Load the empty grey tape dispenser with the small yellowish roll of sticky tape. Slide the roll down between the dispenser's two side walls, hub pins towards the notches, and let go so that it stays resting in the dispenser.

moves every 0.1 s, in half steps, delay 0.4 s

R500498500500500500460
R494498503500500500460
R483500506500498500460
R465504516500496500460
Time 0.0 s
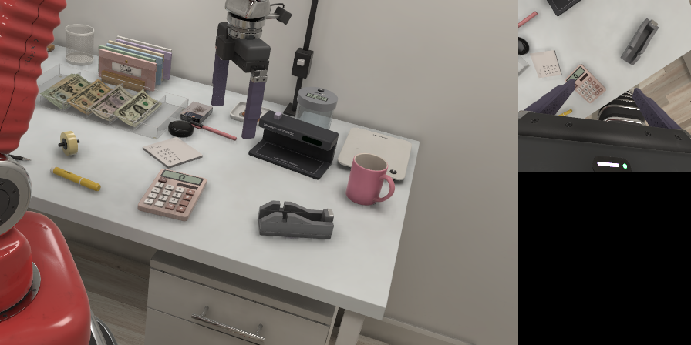C531 R506643531500600500548500412128

R445510525500494500460
R427514535500494500466
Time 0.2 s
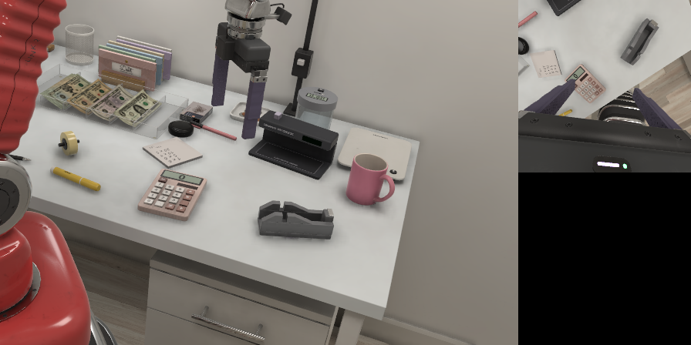C531 R506643531500600500548500412128

R410516540500494500500
R400518545500494500500
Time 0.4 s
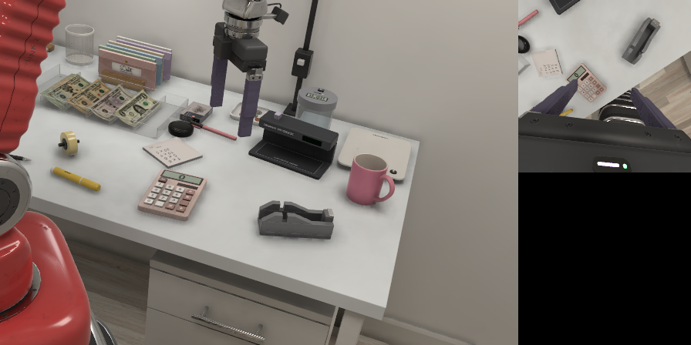C531 R504644532500600500549500413112

R396520546501494501500
R394520548501494501500
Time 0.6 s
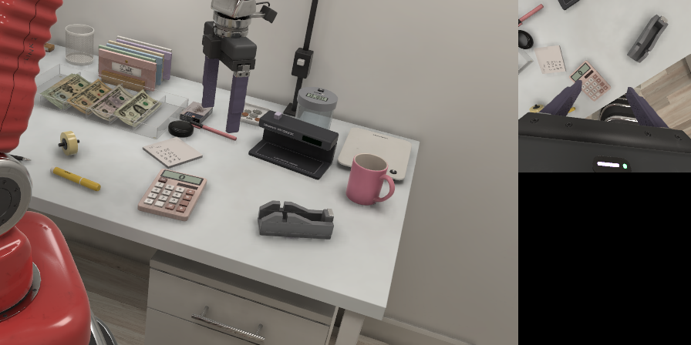C531 R498645535500600500551500414094

R396520549501494501500
R394520548499494501500
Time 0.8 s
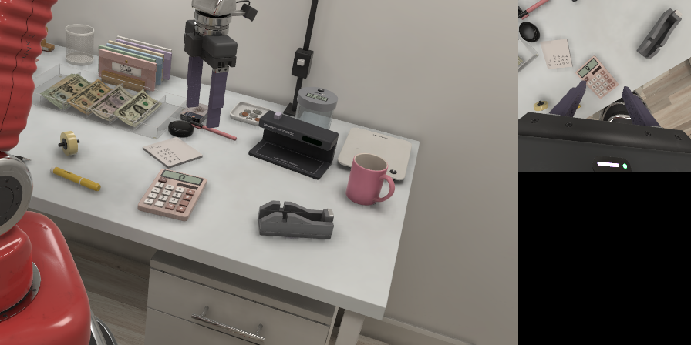C531 R489647539501600500552499415076

R394520548500494503500
R394522548501494501500
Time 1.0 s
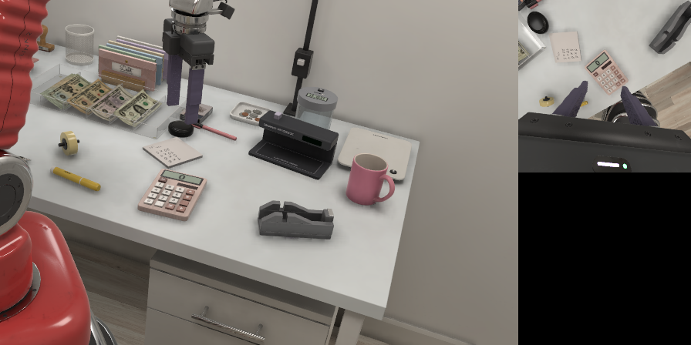C531 R478649543501600500554500416073

R397524548501494501500
R397528548501494501500
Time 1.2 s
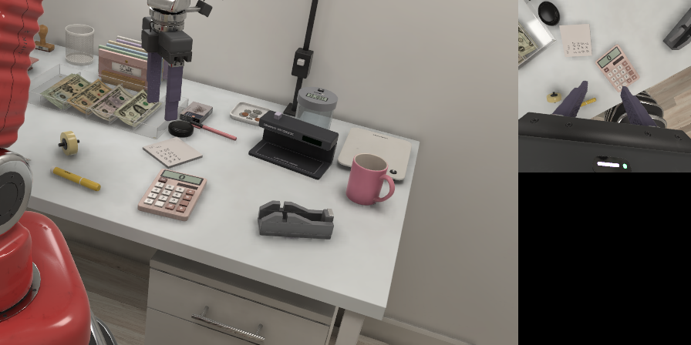C531 R467651548501600500556499417073

R399532546501494501500
R404536543501494501500
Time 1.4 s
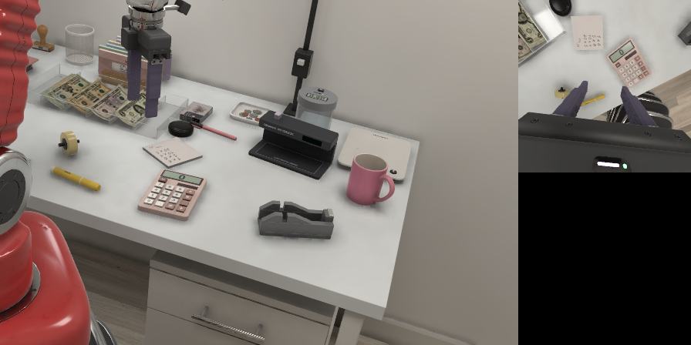C531 R457654552501600500558499418073

R414538539500494503500
R430538535500494503500
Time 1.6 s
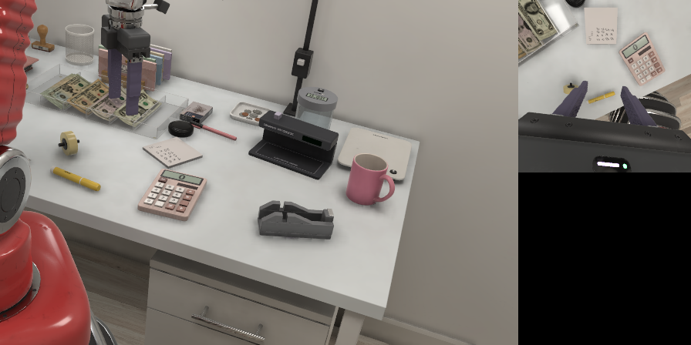C531 R446656557501600500559499420073

R445534527
R461528517501498501500
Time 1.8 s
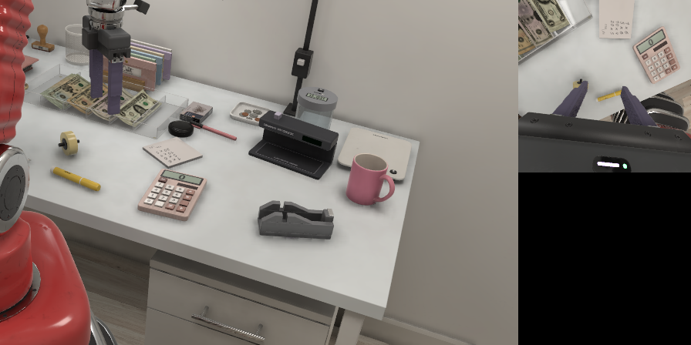C531 R436660561501600500561499421073

R476520510
R486512506
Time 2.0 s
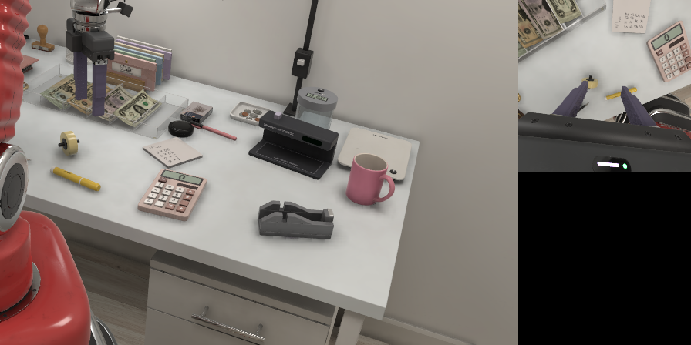C531 R427664564500600499563499422073

hold
hold
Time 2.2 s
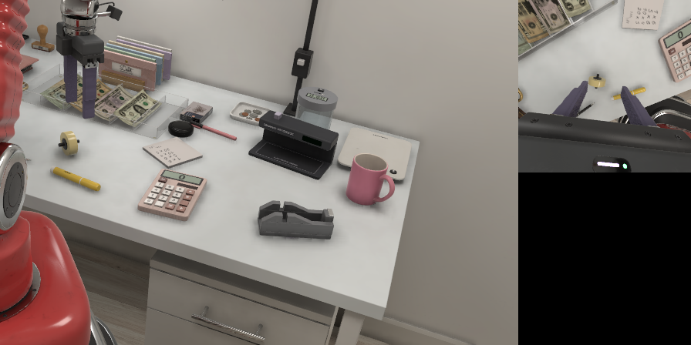C531 R422668567500600499563499423073

hold
hold
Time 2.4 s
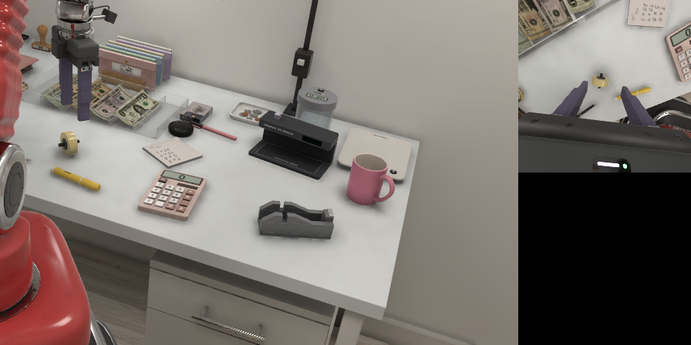C531 R420670568500600500564500423073

hold
R500496500
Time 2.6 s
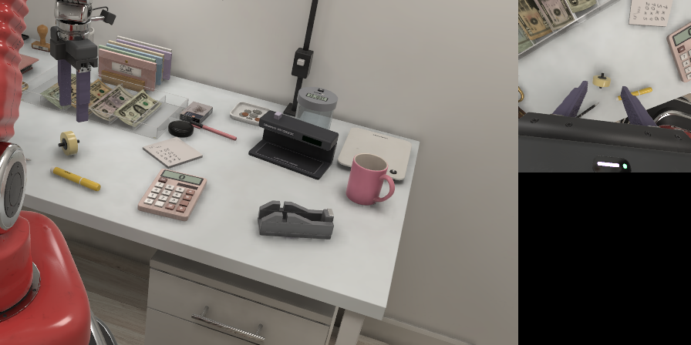C531 R420670568500600500564500423073

hold
R500496500
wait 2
R496504501
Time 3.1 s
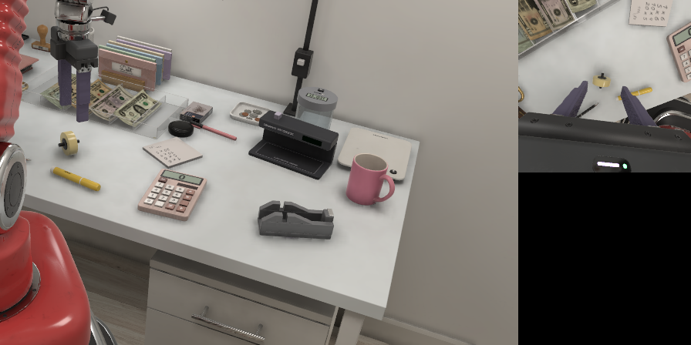C531 R420670568500600500564500423073

R493514501
R489534503
R489548503500502500500
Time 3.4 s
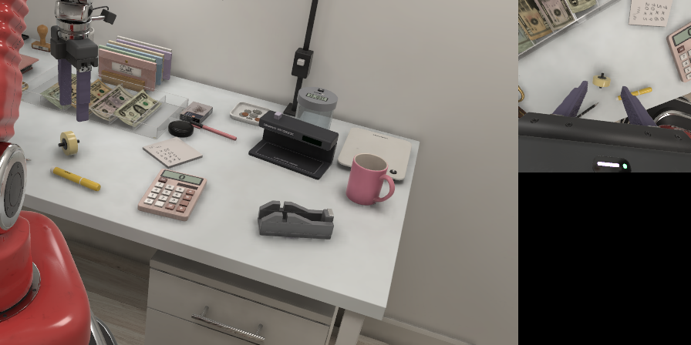C531 R420670568500600500564500423073

R490558502
R494558500500502500500
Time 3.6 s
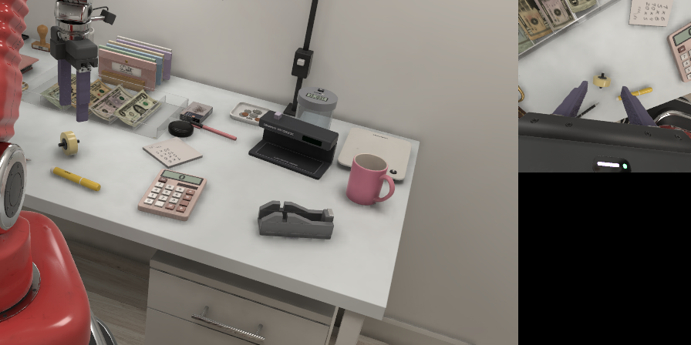C531 R419671568500600500564500423073

R499554499
R500546500501502499500
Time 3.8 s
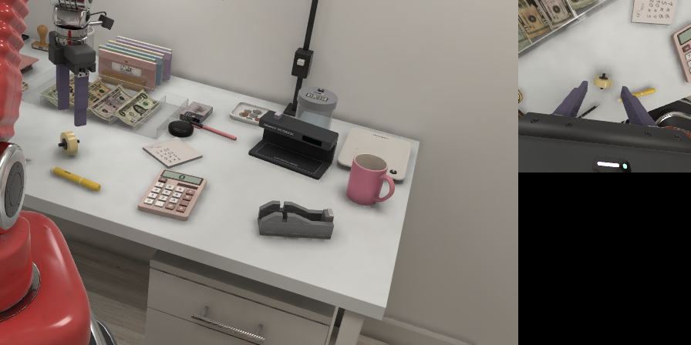C531 R418675568500600500564500423073

R500536500
R500528500500500500472
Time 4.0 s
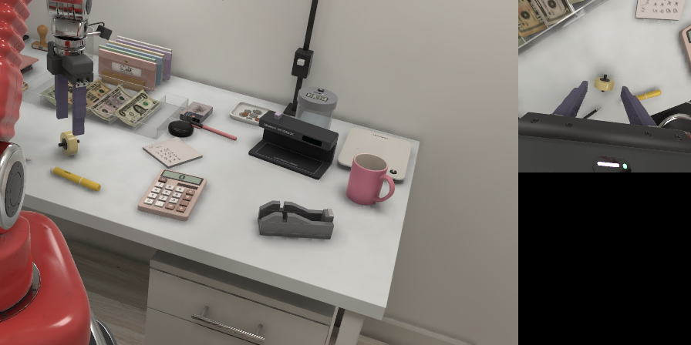C531 R417681568500600500563500422073

R500520500
R500512500
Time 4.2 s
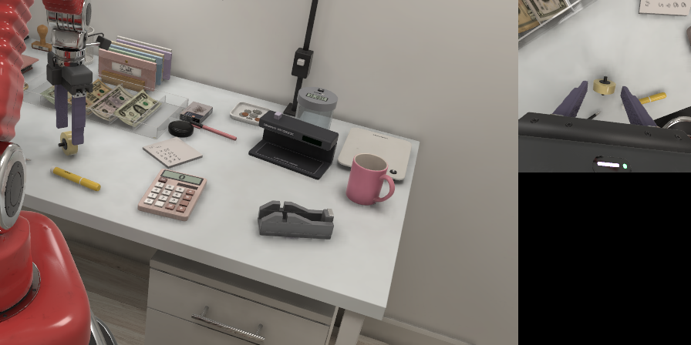C531 R417686568500600499563500422073

hold
hold
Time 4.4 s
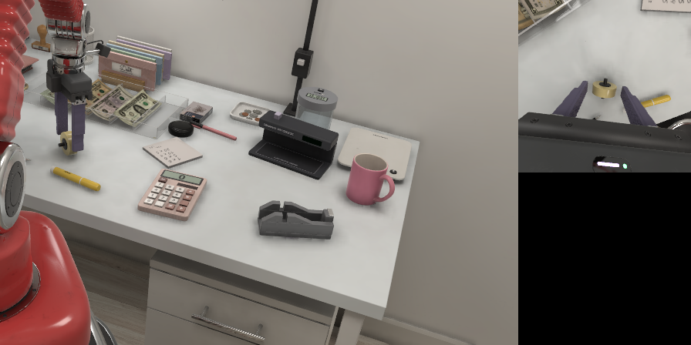C531 R417690568500600500562500422073

R500498500
hold
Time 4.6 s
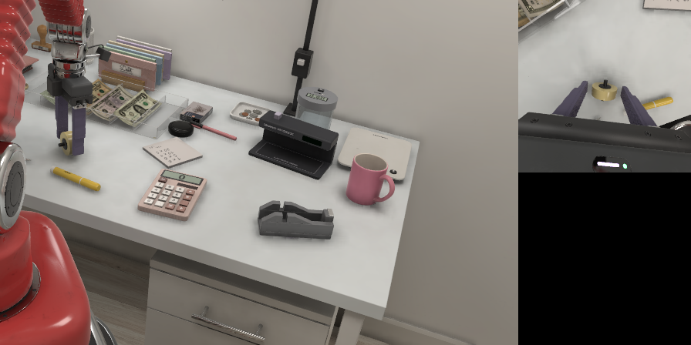C531 R417692568500600499562500422073

hold
hold
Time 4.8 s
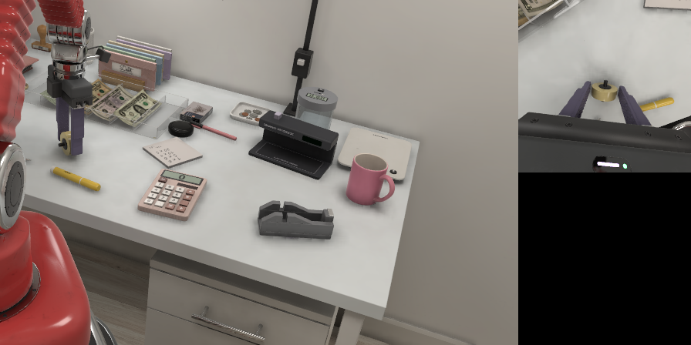C531 R417692568500600500562500422057

R500498500500500500490
hold
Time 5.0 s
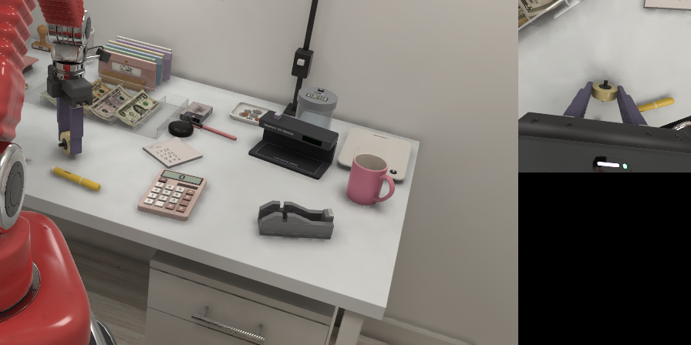C531 R417692568500600500562500422053

hold
R501488499
R501474499
R504452499
R510436496
R527418490500496500500
R544416481500490500500
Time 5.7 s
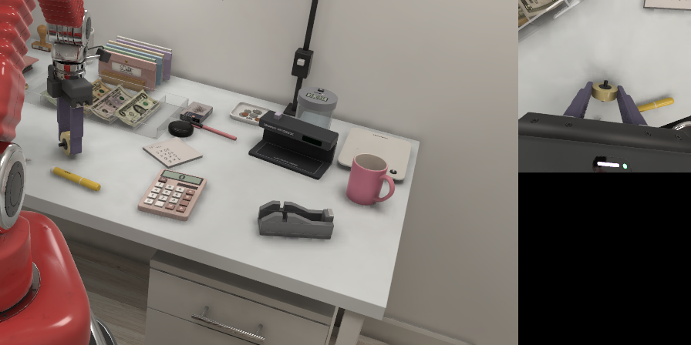C531 R418692568500600500562500422052

R569430472500484500500
R586454464499480499500
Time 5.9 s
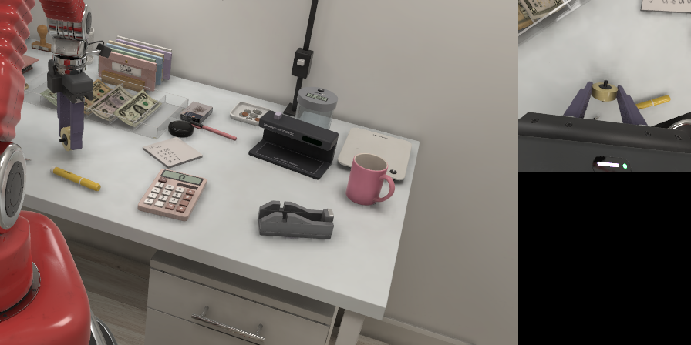C531 R418688568500600500562500422052

R601476459497478500500
R603490458499478499500
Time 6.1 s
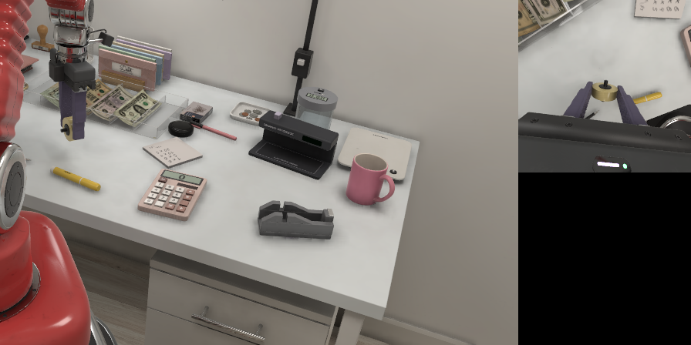C531 R420680568500600500563500422052

R606498458499478499500
R603498458499478499500
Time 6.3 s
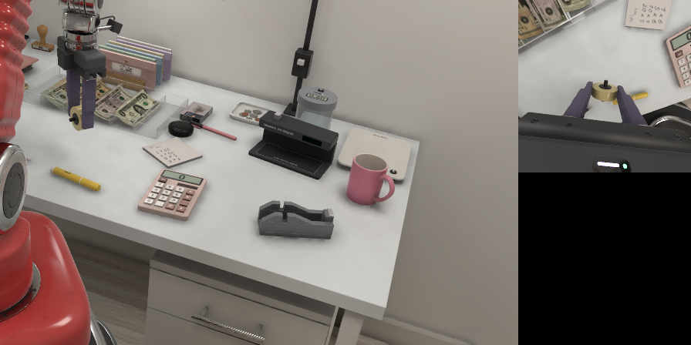C531 R426673565500600501567501426052

R606498458499478499500
R604498457499478499500
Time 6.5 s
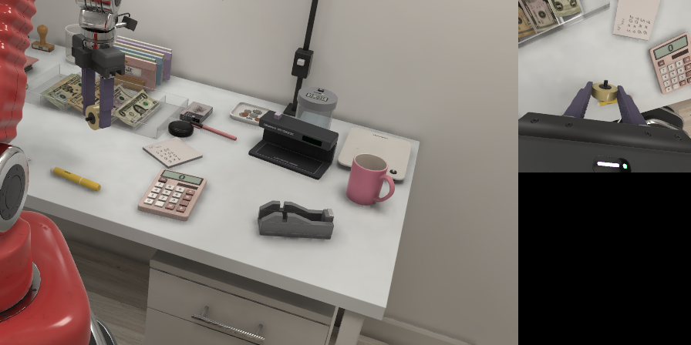C531 R436670562500600500573500431052

R606498458499478499500
R604498459499478499500
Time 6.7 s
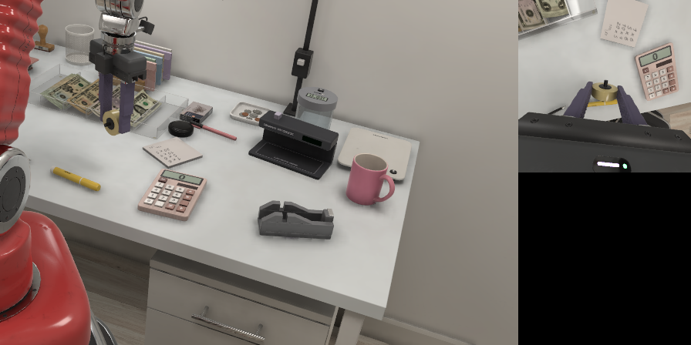C531 R447670558500600500578500437052

R604496459500478497500
R603498458500478497500
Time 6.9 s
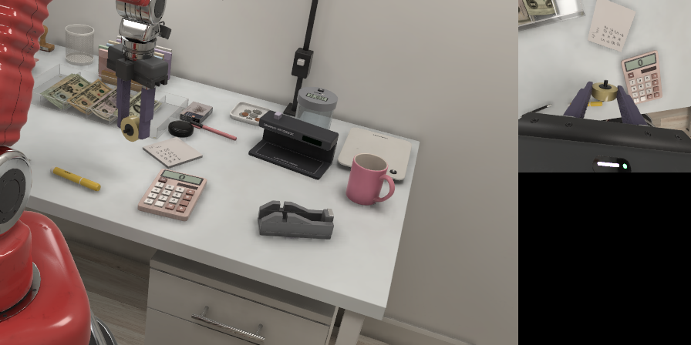C531 R458670554499600500582500443052

R604498457500478500500
R606498458500476500500
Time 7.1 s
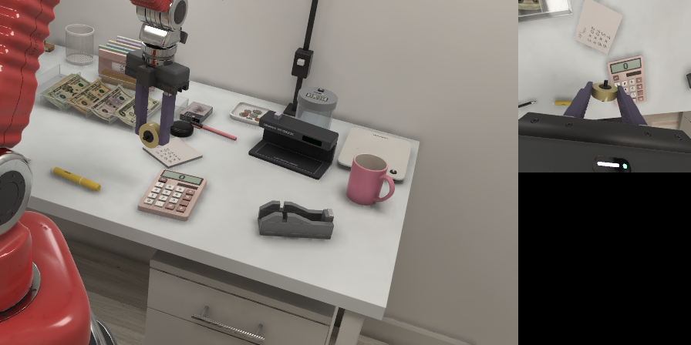C531 R468670550499600499587500450052

R604496459499476499500
R604496459500478497500
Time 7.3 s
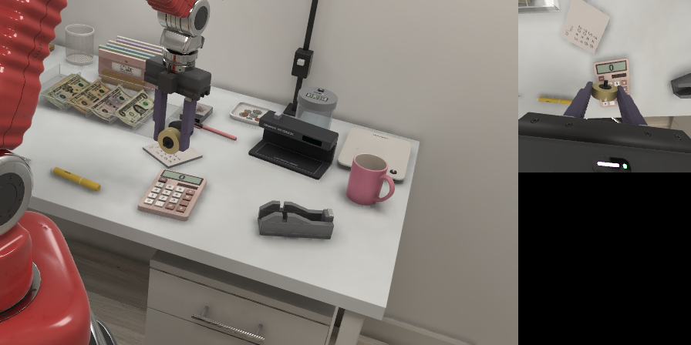C531 R479670546499600499590500457052

R604500459499478499500
R604500459499478499500
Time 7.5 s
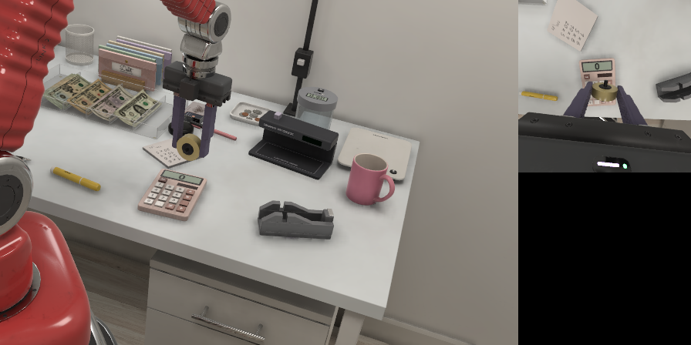C531 R490670542499600499593500464052

R601504459499478499500
R597506461500478497500
